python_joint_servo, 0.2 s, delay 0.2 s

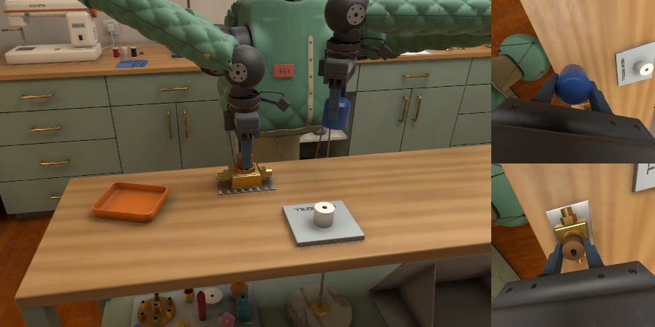R joints -34 129 33 131 110 -65 -25, 569 -284 63, 0 0 -100, 99 -10 0, 38. L joints 106 24 -86 116 107 -93 145, 581 -73 162, 0 0 -100, 79 -61 0, 56. Torso joints 472. Base. Camera 1342 -480 478, -85 22 -47, 25 97 -1
right.servo_j([-0.587, 2.247, 0.573, 2.294, 1.914, -1.126, -0.441])
right.gripper.move(0.038)
left.servo_j([1.842, 0.420, -1.506, 2.022, 1.865, -1.615, 2.527])
left.gripper.move(0.056)
torso.move(0.472)
base.move(0.000, 0.000, 0.000)

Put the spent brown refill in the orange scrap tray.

right.servo_j([-0.566, 2.243, 0.582, 2.289, 1.942, -1.147, -0.454])
right.gripper.move(0.027)
left.gripper.move(0.044)
base.move(0.000, 0.000, 0.001)
